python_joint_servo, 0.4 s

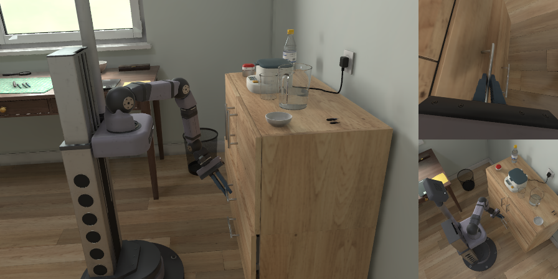R joints -45 87 86 -88 42 48, 468 146 61, 52 -42 -74, -81 0 -58, 12. Torso joints 569. Camera 330 -1276 938, 4 92 -39, 100 -6 -4
arm.servo_j([-0.782, 1.510, 1.503, -1.539, 0.738, 0.843])
arm.gripper.move(0.012)
torso.move(0.569)

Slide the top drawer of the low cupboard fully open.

arm.servo_j([-1.016, 1.476, 1.752, -1.536, 0.732, 1.151])
arm.gripper.move(0.000)
